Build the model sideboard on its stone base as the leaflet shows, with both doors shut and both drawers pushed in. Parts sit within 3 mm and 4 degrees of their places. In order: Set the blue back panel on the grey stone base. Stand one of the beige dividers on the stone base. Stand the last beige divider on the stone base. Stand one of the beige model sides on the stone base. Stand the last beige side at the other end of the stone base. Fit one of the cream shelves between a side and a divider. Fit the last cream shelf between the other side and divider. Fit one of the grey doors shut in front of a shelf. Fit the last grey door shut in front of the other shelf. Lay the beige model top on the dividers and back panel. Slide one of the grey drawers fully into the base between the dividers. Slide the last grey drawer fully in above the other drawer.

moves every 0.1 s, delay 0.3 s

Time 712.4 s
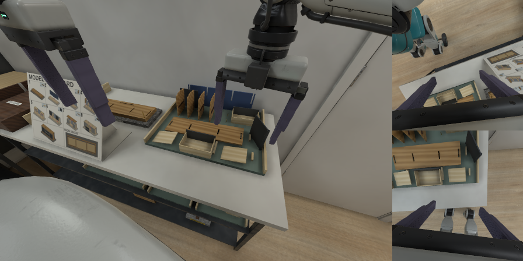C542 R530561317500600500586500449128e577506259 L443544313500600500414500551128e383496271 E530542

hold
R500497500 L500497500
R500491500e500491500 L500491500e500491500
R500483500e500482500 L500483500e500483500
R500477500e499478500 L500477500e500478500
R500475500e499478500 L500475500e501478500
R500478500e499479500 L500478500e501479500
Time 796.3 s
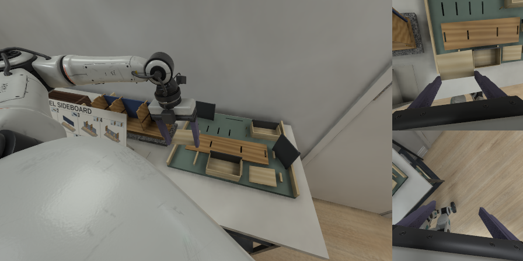C545 R614564212500600500537500407128e607528144 L487596334514599496596486477098e403535326 E543545

L447500528502500506500
L446500528501500506500e486514481
L447501529502500507500
L447501529502501507500
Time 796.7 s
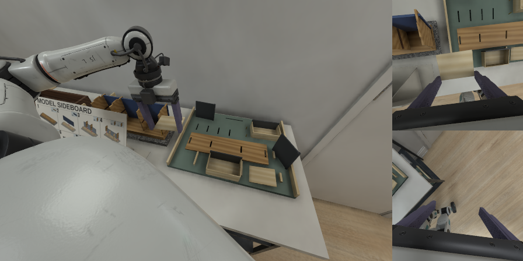C545 R614564212500600500537500407128e607528144 L468590344507600497597492476098e394540317 E543545

L446501528502501507500
L447501528502500506500
L447500528502500506500e492495489
L446500529503500507500e495494493
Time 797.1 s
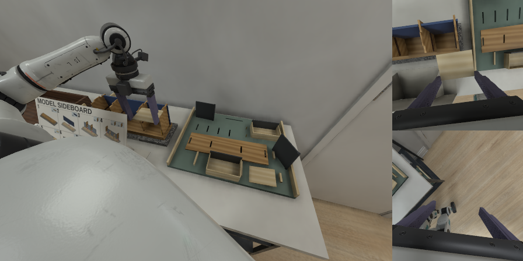C545 R614564212500600500537500407128e607528144 L444590356499600499597501475098e389545310 E543545

L446500529503500507500
L447500530503501506500
L447500530503501506500
L447500529502500507500
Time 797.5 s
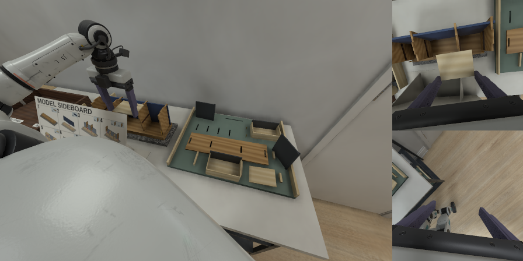C545 R614564212500600500537500407128e607528144 L421590368490600501596510476098e387543307 E543545

L450500527502500507500e505498508
L455500525503501506500
L466499520503501505500
L476499513
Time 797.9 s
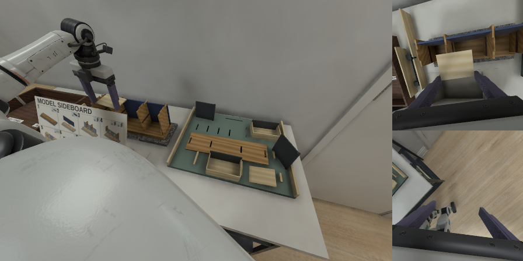C545 R614564212500600500537500407128e607528144 L398590380483598503595518475098e388542309 E543545

L488500507
hold
L500500501
L500500501500500501500
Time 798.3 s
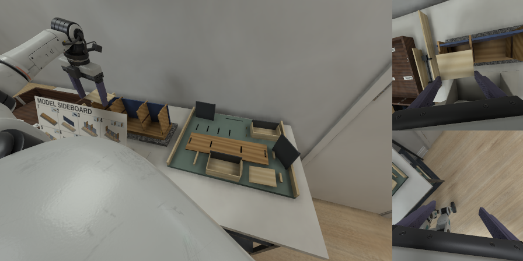C545 R614564212500600500537500407128e607528144 L384590387478597506594523475098e389541311 E543545

hold
L500501500
L500508500
L500516500
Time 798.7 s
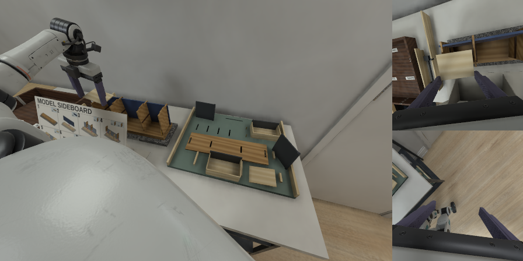C545 R614564212500600500537500407128e607528144 L384590388477597506594524475098e389540311 E543545

L500519500501501500500
L500520500
L500520500500500500500
L500519500
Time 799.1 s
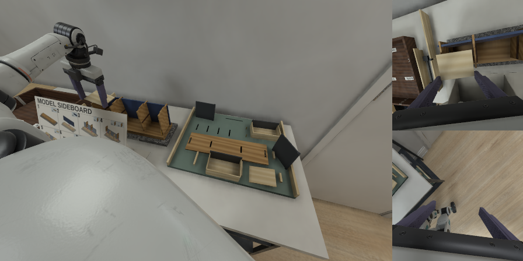C545 R614564212500600500537500407128e607528144 L384595388476597506594524475098e388541310 E543545

L500518500499500495500
L500517500498500490500
L501516500497500488500e503503503
L501515500497500489500e504503505
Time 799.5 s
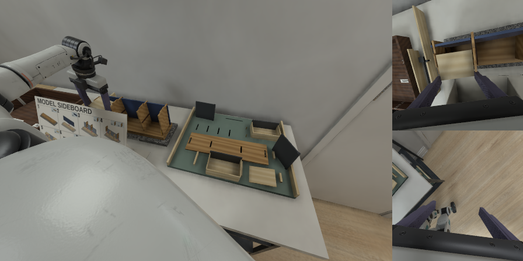C545 R614564212500600500537500407128e607528144 L384604388477597506594524474098e388541310 E543545

L501514500498500491500e504503506
L500513500498500493500e504501505
L500511500499500496500
L500508500
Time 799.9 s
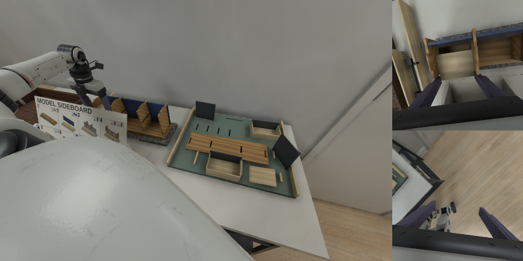C545 R614564212500600500537500407128e607528144 L384611388494600501596506474098e390542312 E543545

L500504500
hold
hold
hold
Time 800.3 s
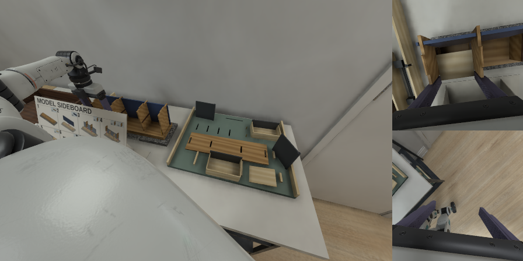C545 R614564212500600500537500407128e607528144 L384615388499600500596501474098e390541313 E543545

L500501500500500500500
L500501500500500500511
hold
hold
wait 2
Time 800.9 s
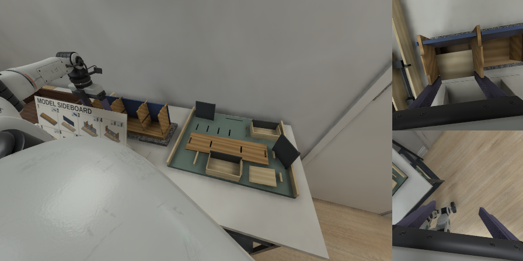C545 R614564212500600500537500407128e607528144 L384615388499600500596501474099e390542313 E543545

hold
L499500498
L498500493
L497499490
L498500490
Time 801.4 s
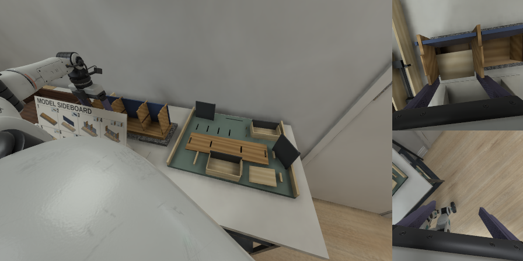C545 R614564212500600500537500407128e607528144 L384615387499600500596501474109e390542313 E543545

L505501491
L516502491
L525502492
L528502493
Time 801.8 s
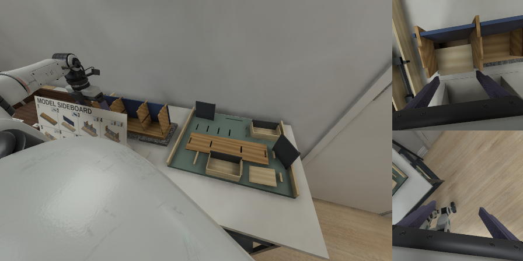C545 R614564212500600500537500407128e607528144 L384615383499600500596501474109e387543308 E543545

L523501497
L512501504
L505500509
L503500510
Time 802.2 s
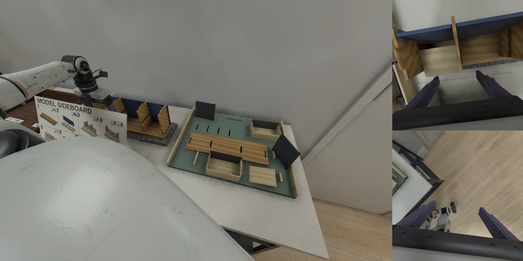C545 R614564212500600500537500407128e607528144 L395616381499600500596501474109e386543306 E543545

L503500509
L503500509
L502500507
L500500504
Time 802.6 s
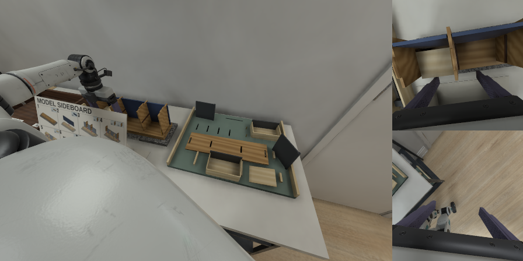C545 R614564212500600500537500407128e607528144 L397616385499600500597501474109e388542310 E543545

hold
L500500500
hold
L500499499
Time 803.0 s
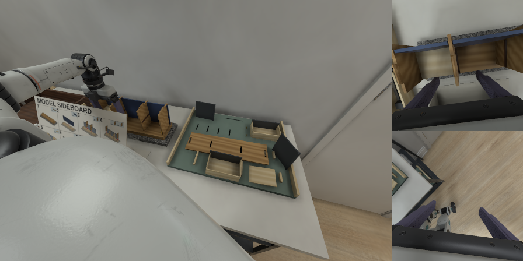C545 R614564212500600500537500407128e607528144 L397616386499600500596501474109e390541312 E543545

L499497496
L498490495
L499479495
L500469497e498504495
L500461497
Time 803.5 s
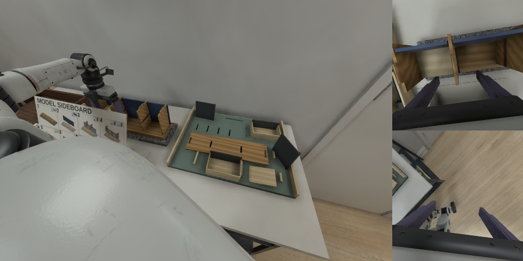C545 R614564212500600500537500407128e607528144 L397615385499600500596501474109e389541310 E543545

L499462498
L499470498
L505482496500501500500
L513495492500503500500
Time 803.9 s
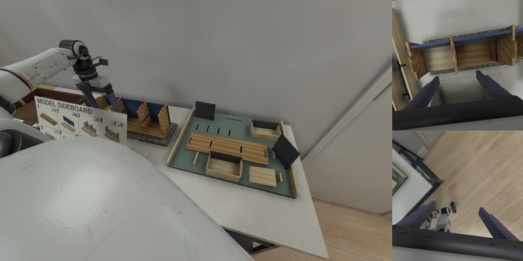C545 R614564212500600500537500407128e607528144 L397600384500600501597501474109e388542310 E543545

L524502487500507500500
L536505482500511499500e495505491
L544506477501513499500e495506491
L549507474501514499500e496506492
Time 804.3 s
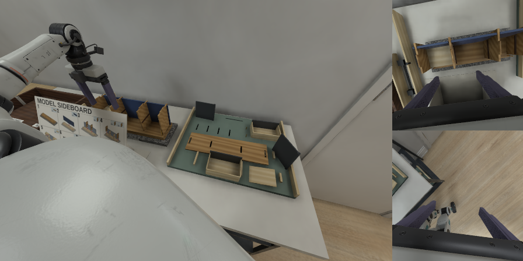C545 R614564212500600500537500407128e607528144 L401594381500600501596501470109e387542308 E543545

L551508472500514498500e498503496
L553508472500514498500e500500500
L553508472500515498500e502499504
L552507472500515498500e504499507
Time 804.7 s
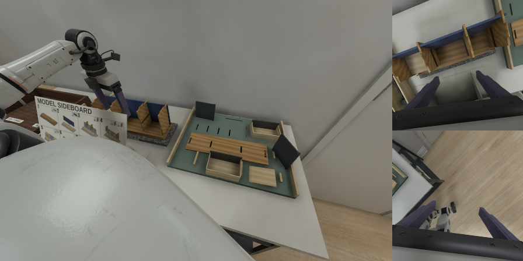C545 R614564212500600500537500407128e607528144 L421597371500600503588501452109e385544304 E543545

L553507472500515498500e507498512
L553507473501515498500
L554508475501515498500
L555507476500515498500
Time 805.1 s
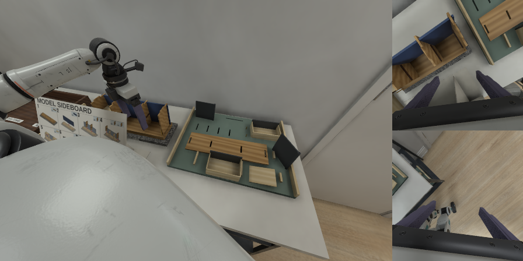C545 R614564212500600500537500407128e607528144 L444600358502600504575501433109e387544307 E543545

L555507477500515498500
L555508478500515498500
L556508479500515498494
L557507480500515498500
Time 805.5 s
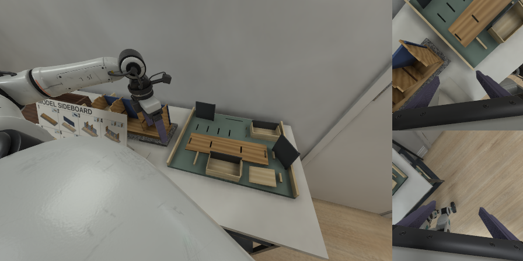C545 R614565212500600500537500407128e607528144 L467604347505600504557501418109e396539319 E543545

L557507482500515498490
L557507484500515497500
L558507485500515497494e554491523
L559507486500515497500e557492519
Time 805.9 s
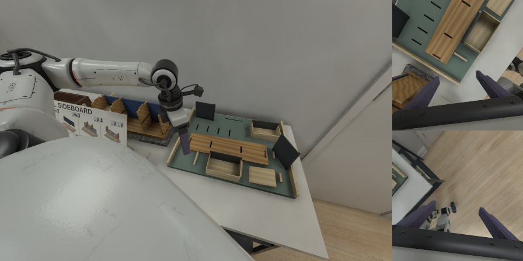C545 R614565212500600500537500407128e607528144 L492607338507600503537501407109e415534335 E543545

L559506487500515498496e558495514
L559507487500514498500e558499509
L559507488500514497496e555501504
L559507488500515497500
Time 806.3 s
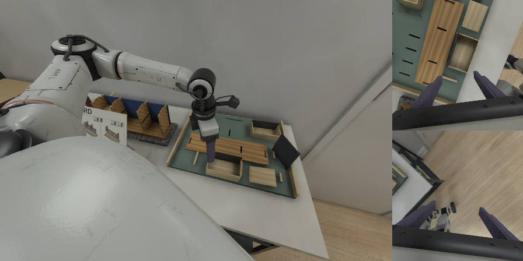C545 R614565212500600500537500407128e606529144 L517610331510599501515500401090e441531343 E543545

L559507487500515497496
L559507487500515498500
L553512489501514498500
L544521491501511497500
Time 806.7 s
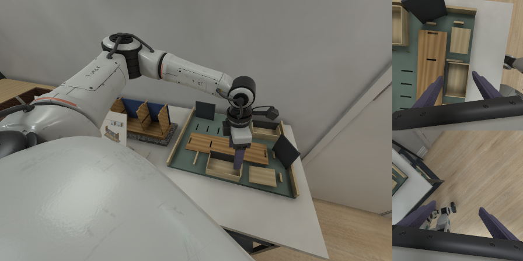C545 R614564212500600500537500407128e607528144 L543613325513599498493499400082e466532343 E543545

L530525494500507497500
L515524498
L505517501501501499497
L501507501
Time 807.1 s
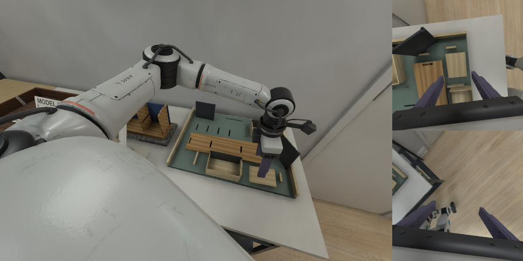C545 R614564212500600500537500407128e606528144 L564620320514599496474499403082e483538338 E543545

hold
hold
hold
hold
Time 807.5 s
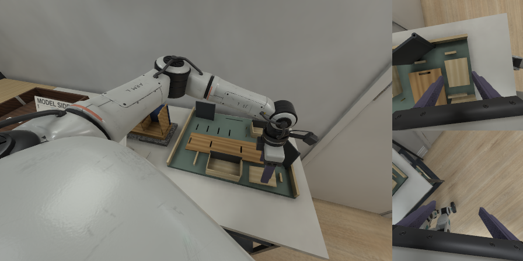C545 R614564212500600500537500407128e607528144 L566626320515599496472500404082e485541338 E543545

hold
L502509500
L504518499
L504520499
L503517499
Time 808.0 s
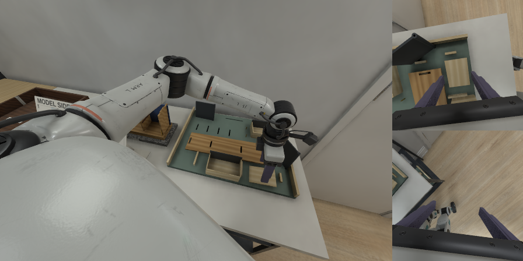C545 R614564212500600500537500407128e607528144 L566626320515599496472500404079e485541337 E543545

L502514500
L501512499500500500500
L501507500
hold
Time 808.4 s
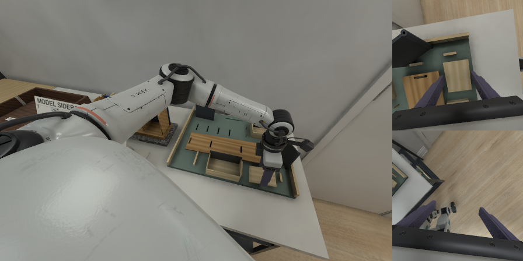C545 R614564212500600500537500407128e607528144 L568634320515599496472500404079e488546336 E543545

hold
L500499499500500500460
L500500500500500500460
L500500500500500500460
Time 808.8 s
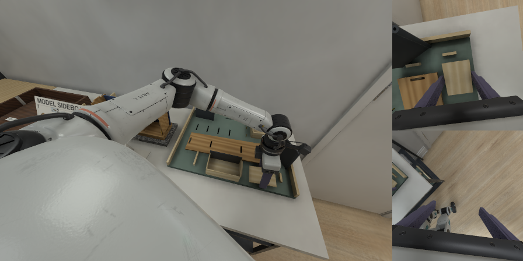C545 R614564212500600500537500407128e607528144 L568637319515599496472500404079e488547335 E543545

hold
hold
L500500500500500500490
L500500500500500500490
L500500500500500500490
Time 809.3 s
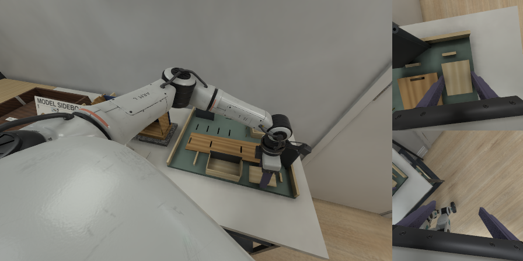C545 R614564212500600500537500407128e607528144 L568637319515599496472500404075e488547335 E543545

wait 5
L500492500
L500484500
L500476500
L500473500
L500475500e498484502
L500482500
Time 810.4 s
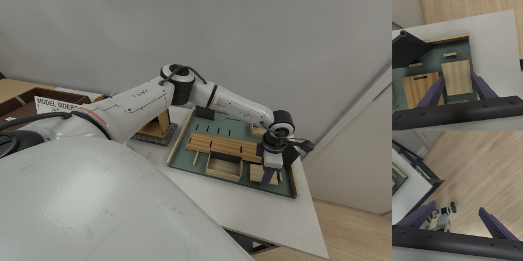C545 R614564212500600500537500407128e607528144 L568631319515599496472500404075e487544336 E543545

L500490500
hold
hold
hold
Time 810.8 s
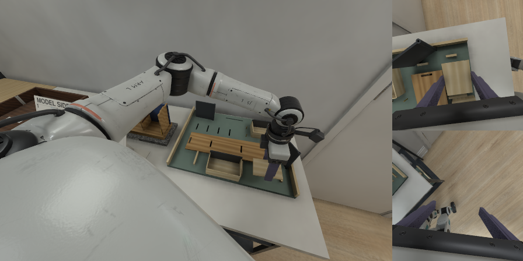C545 R614564212500600500537500407128e607528144 L568622319515599496472500404075e486538337 E543545

hold
B500500499
B500500491
B500500476
R500500499 L501500499 B500500459
R500500498 B500500446
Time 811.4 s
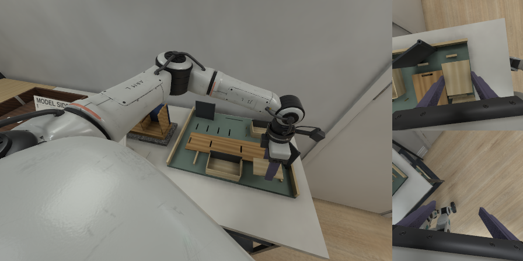C545 R614564212500600500537500407128e607528144 L568622319515599496472500404075e486538337 E543545

B500500438
R500500499 L500500499 B500500435
B500500438
B500500446
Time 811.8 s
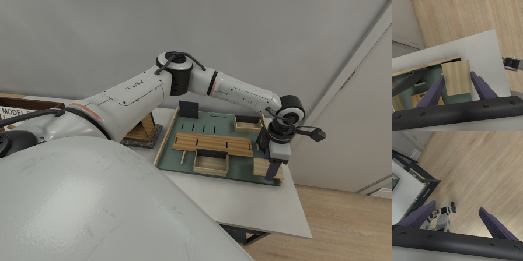C545 R614564211500600500537500407128e606528144 L568622319515599496472500404075e487538337 E543545

B500500457
R500500501 B500500472
L499500501 B500500489
R500500502 L499500502
